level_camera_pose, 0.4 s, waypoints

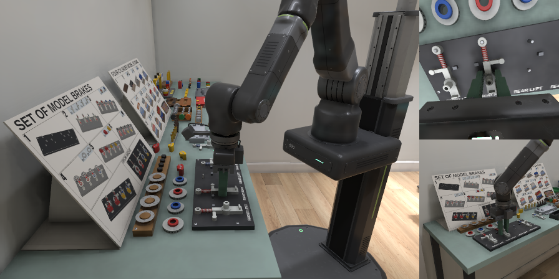R 33 377 591, -2 100 0, 6 0 100, 21. Base. Camera 405, 0 38 92, 100 0 0
R508594398498600500506500600021 B500500500

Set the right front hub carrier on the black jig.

R508595398498600500506500600036
